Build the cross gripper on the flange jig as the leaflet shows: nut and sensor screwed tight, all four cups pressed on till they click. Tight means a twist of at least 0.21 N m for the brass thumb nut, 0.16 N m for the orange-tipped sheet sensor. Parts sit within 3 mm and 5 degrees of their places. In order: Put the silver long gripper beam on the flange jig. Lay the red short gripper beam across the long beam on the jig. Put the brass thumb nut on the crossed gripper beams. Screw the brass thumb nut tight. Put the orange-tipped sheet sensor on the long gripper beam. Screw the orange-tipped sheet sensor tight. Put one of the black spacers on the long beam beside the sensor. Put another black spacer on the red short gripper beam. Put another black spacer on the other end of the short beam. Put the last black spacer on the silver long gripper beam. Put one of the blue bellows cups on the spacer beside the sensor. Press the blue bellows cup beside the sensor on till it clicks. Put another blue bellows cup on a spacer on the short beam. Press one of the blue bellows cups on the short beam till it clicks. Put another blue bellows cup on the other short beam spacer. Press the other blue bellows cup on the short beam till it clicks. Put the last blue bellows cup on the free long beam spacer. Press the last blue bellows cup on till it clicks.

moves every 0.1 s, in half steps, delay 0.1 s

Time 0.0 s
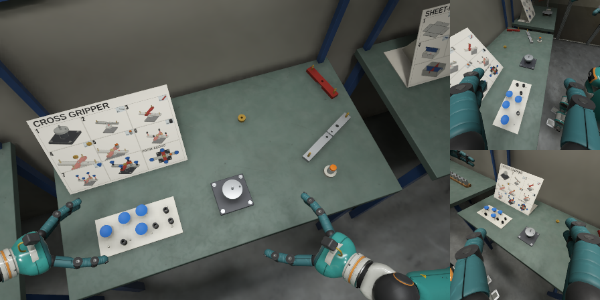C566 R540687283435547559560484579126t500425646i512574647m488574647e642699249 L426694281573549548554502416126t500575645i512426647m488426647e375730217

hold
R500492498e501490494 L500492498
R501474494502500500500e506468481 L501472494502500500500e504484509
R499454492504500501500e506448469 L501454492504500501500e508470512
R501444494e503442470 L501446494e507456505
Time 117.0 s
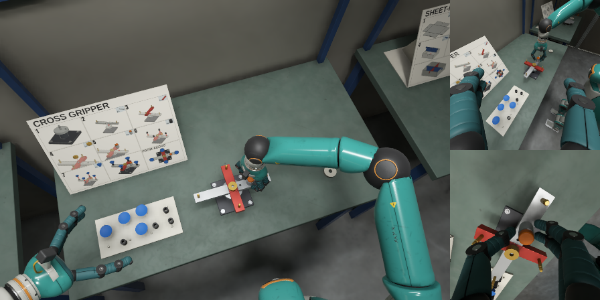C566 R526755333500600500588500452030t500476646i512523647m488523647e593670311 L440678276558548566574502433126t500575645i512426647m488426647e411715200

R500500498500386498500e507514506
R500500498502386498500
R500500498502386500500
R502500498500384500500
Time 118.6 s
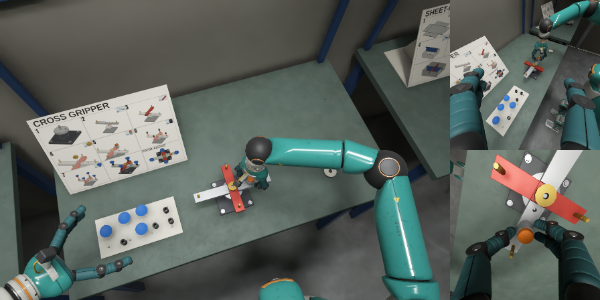C566 R527755333500600500425500566030t500476646i512523647m488523647e598681314 L440678276558548566574503433126t500575645i512426647m488426647e411715200

Rt500505500i500495500m500495500
R500500500500502500500t500506500i500494500
Rt500506500i500494500m500495500
R500500500500504500500t500506500i500494500m500495500
R500500500500506500500t500501499i500498499m500495500
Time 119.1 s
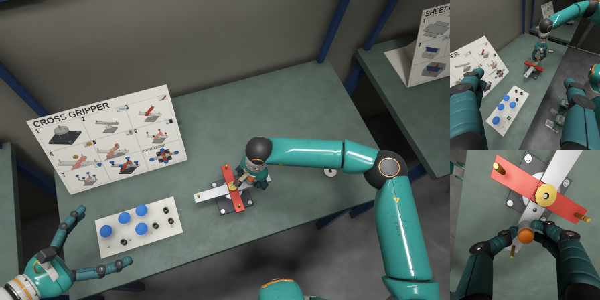C566 R527755333500600500426500567021t500481646i512518647m488518647e598681314 L440678276558548566574503433126t500575645i512426647m488426647e411715200

R500500500500512500500m500495500
R500500500500524500500t500506498i500495498m500497499
R500500500500556500500t500513496i500491497m500494497
R500500500500590500500t500517494i500488496m500491496
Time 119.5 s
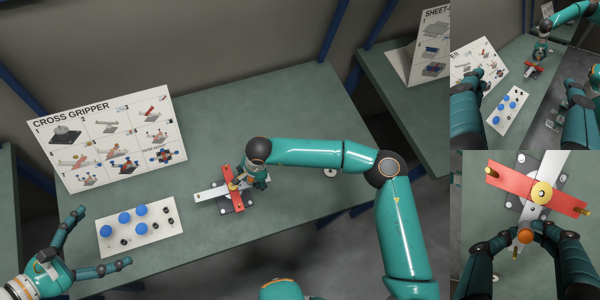C566 R527755333500600500444500583018t500482646i512517647m488516647e598680314 L440678276558548566574502433126t500575645i512426647m488426647e411715200

R498500500500604502500i500488496e495484497
R498500500500608502500t500516494i500487496m500490496
R498498500500610502500
R498498502498608500500t500517493i500486495m500489496
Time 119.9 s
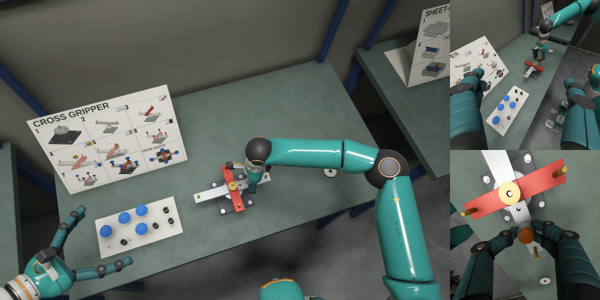C566 R526755332500600500522500598017t500483646i512517647m488515646e597678313 L440678276558548566574502433126t500575645i512426647m488426647e410715200

R498498502498608500500e491484494
R500500502500608502500
R500500502500608502500
R500498502500608500500
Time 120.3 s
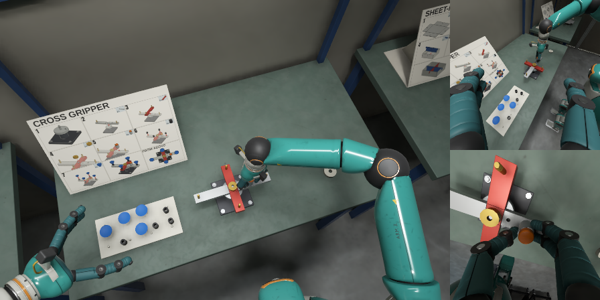C566 R526755333500600500581500559016t500483646i512517647m488515646e596675313 L440678276558548566574503433126t500575645i512426647m488426647e411715200

R499498504500608500500e489480494
R499498504498608502500
R502498502498608502500
R502498502500608500500e491478492
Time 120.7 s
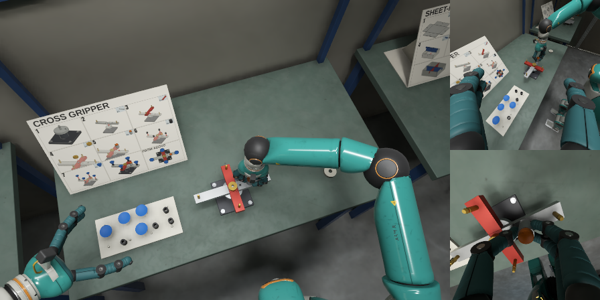C566 R526755333500600500596500471016t500483646i512517647m488515646e593671311 L440678276558548566574502433126t500575645i512426647m488426647e411715200

R502498502500608500500
R504498503500608500500
R504498503498608502500
R504498503498608502500e488476489
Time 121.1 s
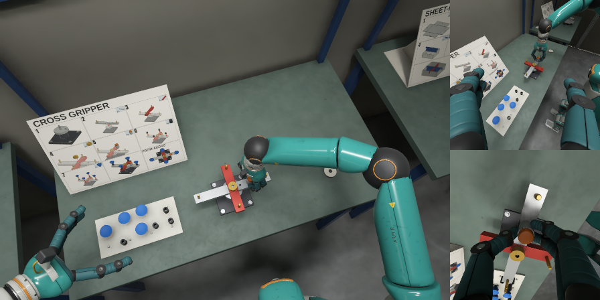C566 R526755333500600500553500415016t500483646i512517647m488515646e592668310 L440678276558548566574503433126t500575645i512426647m488426647e410715200

R504498501500608500500
R504498501500608500500
R504498499498608500500
R504498499498608502500
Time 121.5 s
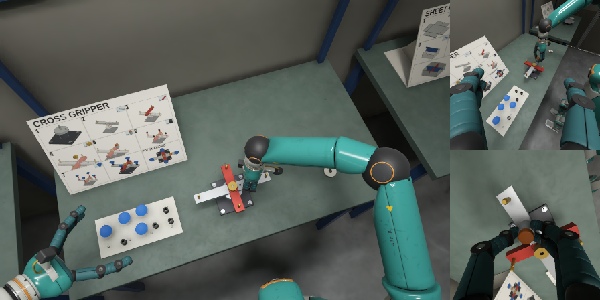C566 R526755334500600500464500407016t500483646i512517647m488515647e588662307 L440678276558548566574503433126t500575645i512426647m488426647e410715200

R502498498500610502500
R502498498500608500500
R502498498498606500500
R500498498498600502500
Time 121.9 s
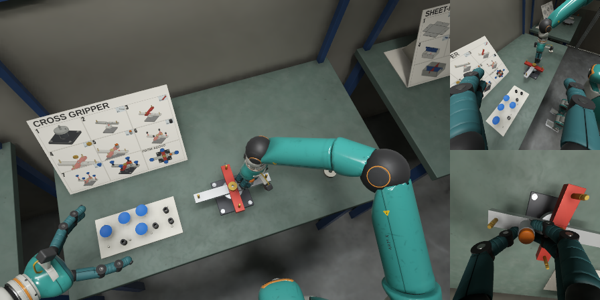C566 R527755333500600500411500454016t500483646i512517647m488516647e585659305 L440678276558548566574503433126t500575645i512426647m488426647e410715200

R500498498500562500500
R500498498500522500500
hold
hold
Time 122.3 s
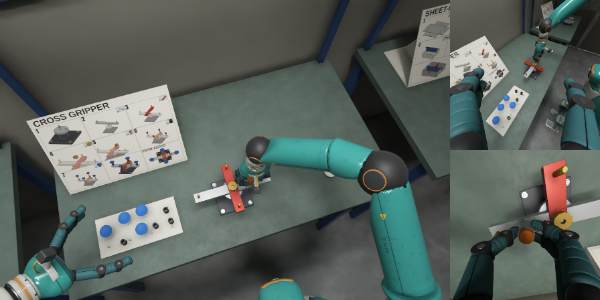C566 R527755333500600500400500490016t500483646i512517647m488516647e583656303 L440678276558548566574502433126t500575645i512426647m488426647e410715200

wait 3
R498496498
hold
hold
R500496500500498500500t500508497i500493498m500494498
R500496500500492500500t500501500i500499500m500499500
R500496500500474500500t500498500i500501500m500502500
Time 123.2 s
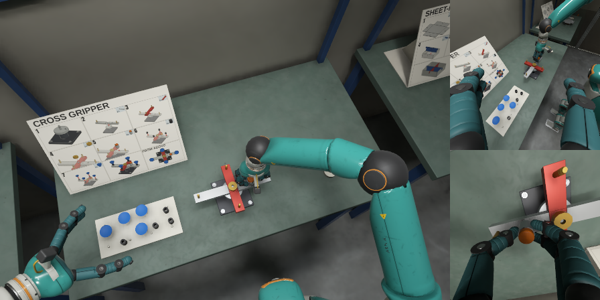C566 R527755333500600500401500488017t500482646i512517647m488516647e583656303 L440678276558548566574502433126t500575645i512426647m488426647e410715200

R500498500502452500500t500498500i500503500m500503500
R500500502502422500500t500497499i500504499m500504499
R500502500500398498500t500495499i500506499m500506499
R500502502500388498500i500504500m500505500e516522513
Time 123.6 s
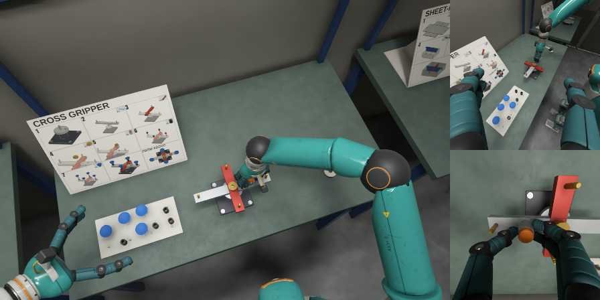C566 R527755333499600500411500454022t500480646i512520647m488518647e585658305 L440678276558548566574503433126t500575645i512426647m488426647e410715200

R498500502502386498500i500502500
R498498500502386498500t500499500
R500502498500386498500
R500500502500386500500
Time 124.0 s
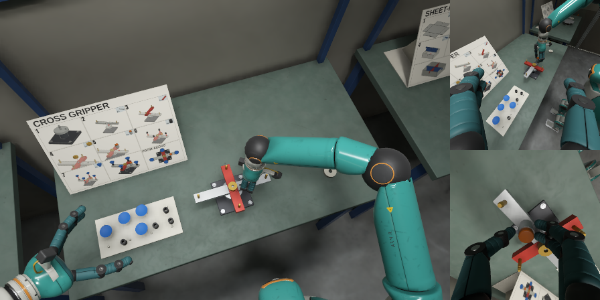C566 R527755333500600500478500403031t500475645i512524647m488523647e589663308 L440678276558548566574502433126t500575645i512426647m488426647e411715200

R498500500502384500500
R498500498502386500500
R498500498500386498500e507516507
R498500500500384498500
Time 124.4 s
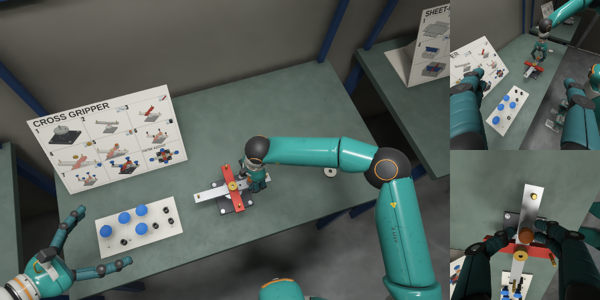C566 R526755333500600500568500427031t500475645i512524647m488523647e592669311 L440678276558548566574502433126t500575645i512426647m488426647e410715200

R500500498502384500500
R500500498502386500500
R500500498500386498500e505514503
R500500498500386498500
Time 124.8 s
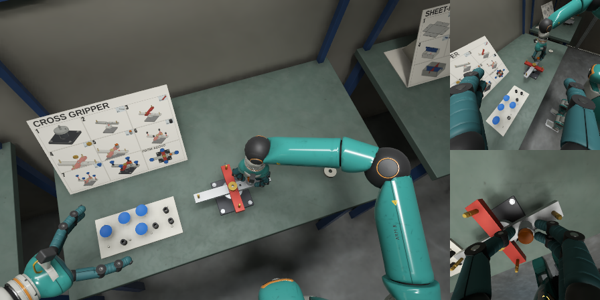C566 R526755333500600500600500495031t500475645i512524647m488523647e594672312 L440678276558548566574503433126t500575645i512426647m488426647e410715200

R500500498502386500500
R502502498502384500500
R502500500500384498500e507512504
R502500500500386498500
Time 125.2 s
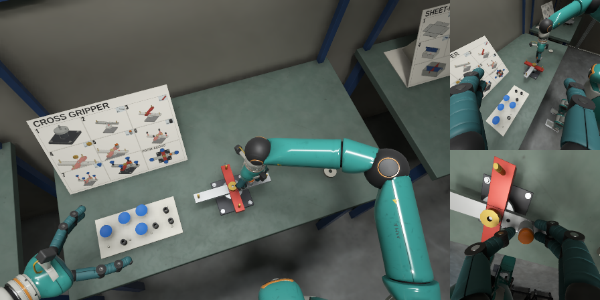C566 R526755333500600500568500574031t500475645i512524647m488523647e596676313 L440678276558548566574502433126t500575645i512426647m488426647e410715200

R500500498500386500500
R502500498500386500500
R502500500502384500500e504508501
R502500502502384498500
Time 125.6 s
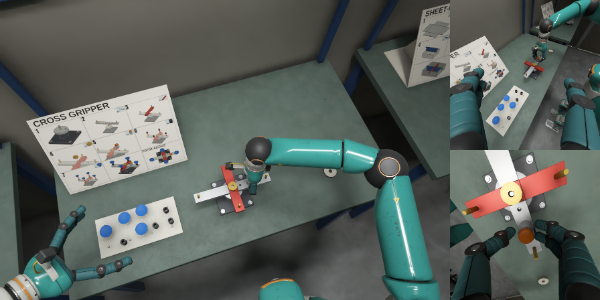C566 R526755332500600500487500599031t500475645i512524647m488523647e597679314 L440678276558548566574502433126t500575645i512426647m488426647e410715200

R500500500502394498500
R500504500500434500500
R500500500500476500500
hold
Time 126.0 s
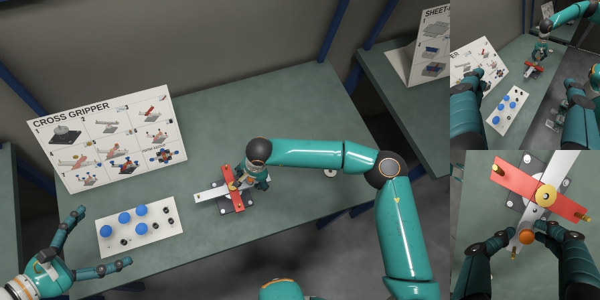C566 R527755333500600500425500566031t500475645i512524647m488523647e598681314 L440678276558548566574502433126t500575645i512426647m488426647e411715200

hold
hold
hold
R500500502
hold
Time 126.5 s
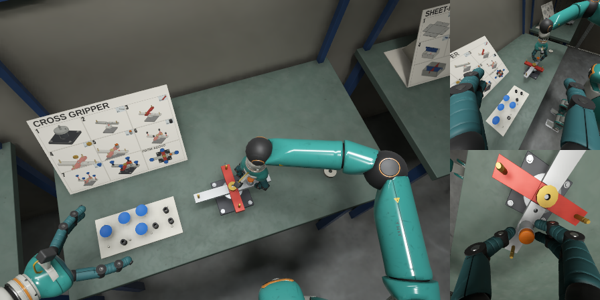C566 R527755333500600500424500565031t500475645i512524647m488523647e598681314 L440678276558548566574503433126t500575645i512426647m488426647e411715200

hold
R500502500
hold
hold
Rt500505500i500495500m500495500
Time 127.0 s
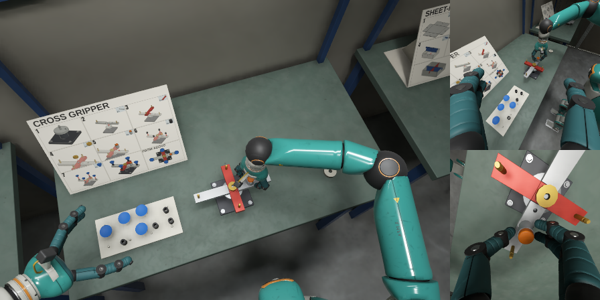C566 R527755333500600500424500565031t500475645i512523647m488523647e598681314 L440678276558548566574503433126t500575645i512426647m488426647e411715200

R502500500500502500500
R502500500500504500500t500505500i500495500m500495500
R500500500500506500500t500505500i500495500m500495500
R500500500500510500500t500505500i500494500m500495500
R500498500500522500500t500500499i500499500m500495500
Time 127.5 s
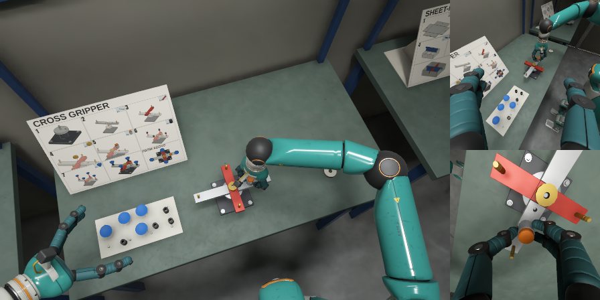C566 R527755333500600500426500567021t500481646i512519647m488518647e598681314 L440678276558548566574503433126t500575645i512426647m488426647e411715200

R498500500498558500500t500502499i500498499m500499499
R498500500498592502500t500508497i500494497m500495498e494488499
R498500500500604502500t500514495i500490496m500492496
R498500500500608500500t500516494i500489496m500490496
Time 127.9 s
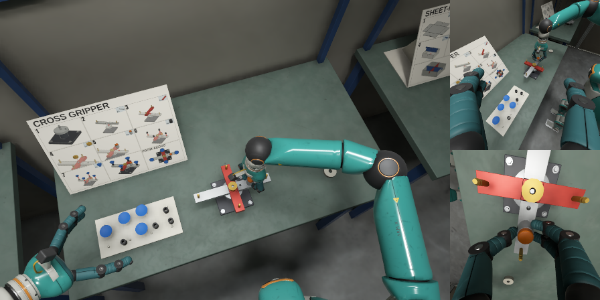C566 R527755333500600500469500595018t500481645i512517647m488516646e597679314 L440678276558548566574502433126t500575645i512426647m488426647e410715200

R498498500500608500500t500516494i500489496m500489496
R498498502500608502500e495482495
R498498502500608502500
R500498502498610500500
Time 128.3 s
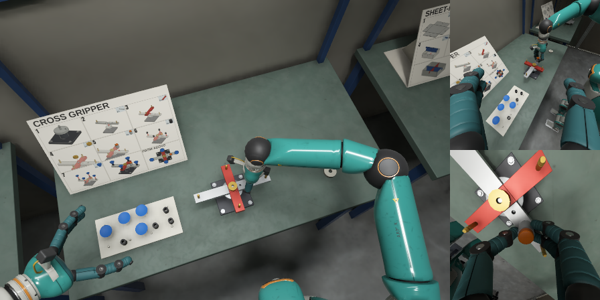C566 R526755333500600500548500588017t500482645i512517646m488515646e596676313 L440678276558548566574503433126t500575645i512426647m488426647e411715200

R500498502498610502500
R500498502500610500500
R500498502500608500500e491480494
R499498504500608502500
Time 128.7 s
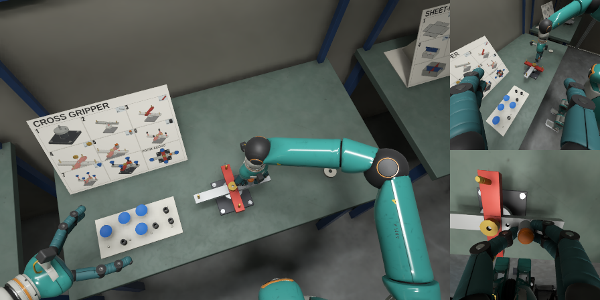C566 R526755333500600500597500524017t500482645i512517646m488515646e594673312 L440678276558548566574503433126t500575645i512426647m488426647e410715200

R501498504500608502500
R501498504500608500500
R502498502498610500500e487478491
R504498503498610502500
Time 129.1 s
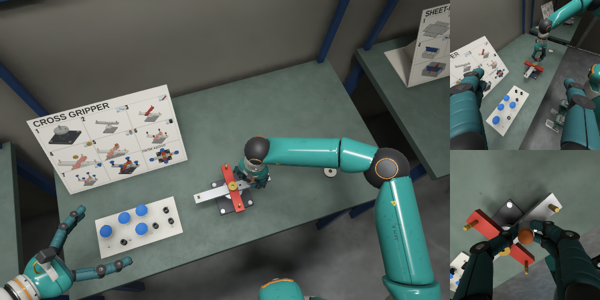C566 R526755333500600500589500454017t500482645i512517646m488515646e593671311 L440678276558548566574503433126t500575645i512426647m488426647e410715200

R504498503500608502500
R504498503500608500500
R504498503498608500500
R504498501498608500500e486476487
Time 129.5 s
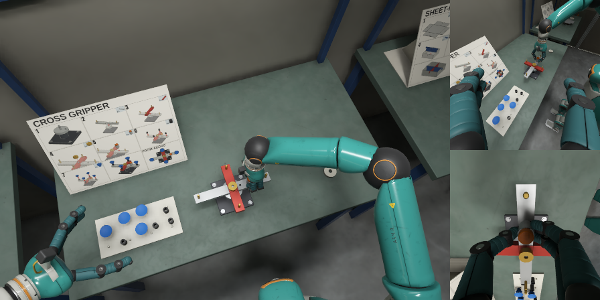C566 R526755333500600500516500401017t500483645i512517646m488515646e590666309 L440678276558548566574503433126t500575645i512426647m488426647e410715200

R504498501500608500500
R504498501500610500500
R504498499498610502500
R502498498498608502500
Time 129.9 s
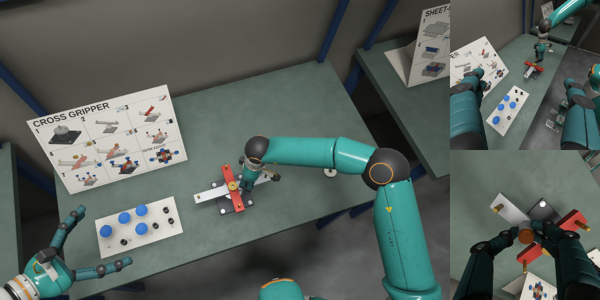C566 R527755334500600500438500421017t500483645i512517646m488516646e587661306 L440678276558548566574503433126t500575645i512426647m488426647e410715200

R502498498498608500500
R500498498500600500500
R500498498500562500500
R500498500500522500500t500512495i500490497m500490496
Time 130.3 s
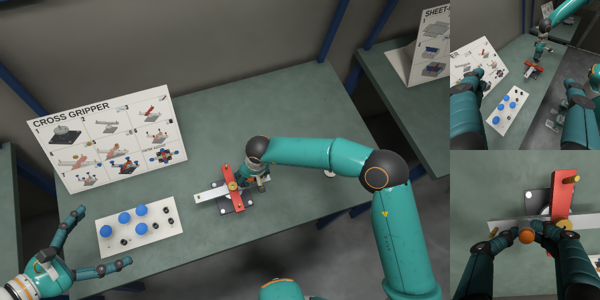C566 R527755334500600500402500479017t500483645i512517646m488516646e584658304 L440678276558548566574502433126t500575645i512426647m488426647e411715200

R500498500t500510496i500492497m500492497
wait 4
R500496500
hold
hold
R500496498500498500500t500505498i500496499m500496499
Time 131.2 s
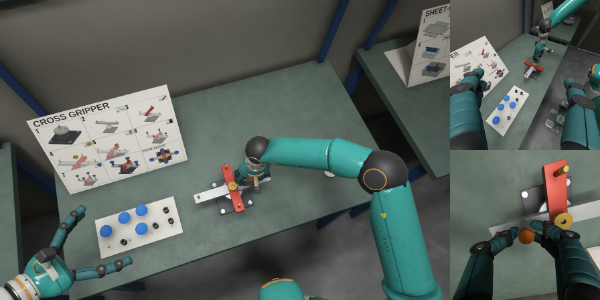C566 R527755334500600500401500489017t500483645i512517646m488516646e583657303 L440678276558548566574502433126t500575645i512426647m488426647e410715200

R500496498500492500500t500501500i500499500m500499500
R500496500500474500500t500498500i500501500m500501500
R500498500500452500500t500497500i500503500m500503500
R500500500500422500500t500496499i500504499m500504499
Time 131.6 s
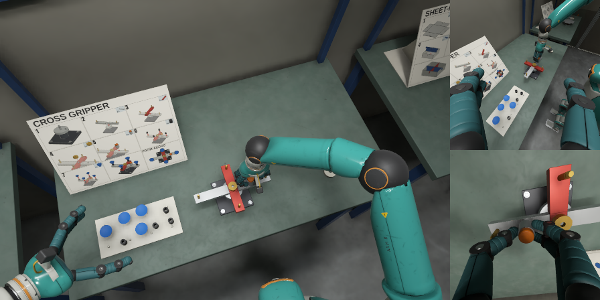C566 R527755334500600500405500469021t500480646i512519647m488517647e585658304 L440678276558548566574503433126t500575645i512426647m488426647e411715200

R500502500500398500500t500496500i500505500m500506500e516518513
R500502502502388500500i500503500
R498500500502384498500m500503500
R498500500502384498500
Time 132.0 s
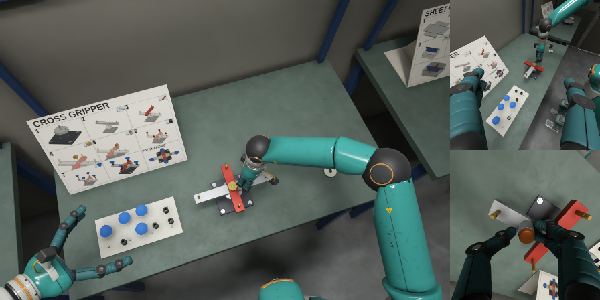C566 R527755334500600500458500409029t500477646i512523647m488523647e588662307 L440678276558548566574502433126t500575645i512426647m488426647e410715200

R500500500502386498500
R500500500500386498500
R498500500500384498500
R498500500502386500500
